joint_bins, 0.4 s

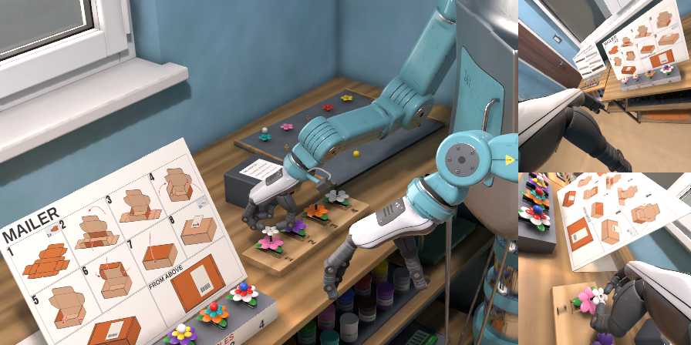R joints 23 14 -40 96 -7 -76 51, 488 -122 60, 0 0 -100, 99 -16 0, 10, tips 17 28 107, 18 63 108, 6 44 67. L joints 39 98 -42 129 68 -47 37, 409 387 294, 0 1 -100, -99 12 0, 96, tips 15 12 123, 21 -106 124, 4 -106 125. Torso joints 332. Base. Camera 654 1257 971, -9 -87 -49, -99 13 -4

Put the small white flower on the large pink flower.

127 126 127 123 126 132 129 21 128 128 128 128 128 128 128 128 128 128 128 128 128 128 128 128 255 128 128 128 128 128 128 128 128 128 128 128 128 128
